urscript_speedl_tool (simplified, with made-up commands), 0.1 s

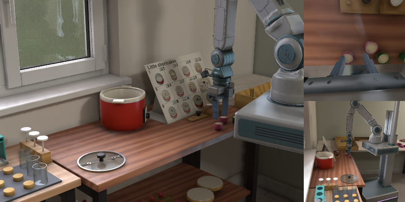R 260 606 1715, 0 100 0, 69 0 73, 47. Base. Camera 1343, 0 31 95, 100 1 0

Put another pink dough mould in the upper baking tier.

speedl(in_tool([-0.016, -0.039, -0.004, 0.00, 0.00, 0.00]), a=5)
rq_move(146)
set_base([0.000, 0.000, 0.00])
